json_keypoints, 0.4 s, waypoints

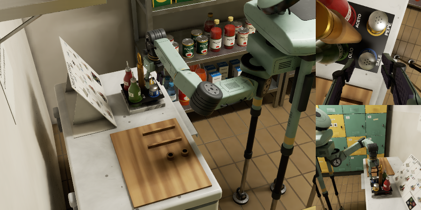R 602 -217 128, 4 -15 -99, -97 -26 0, 54. Camera 982 1162 1181, -21 -74 -64, -95 31 -4
{"arm": {"points": [597.1, -199.6, 246.2, 638.2, -207.7, 127.8, 566.2, -226.7, 127.5]}}

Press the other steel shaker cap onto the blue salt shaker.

{"arm": {"points": [508.5, -184.0, 286.3, 575.4, -204.5, 172.1, 460.6, -235.0, 172.1]}}
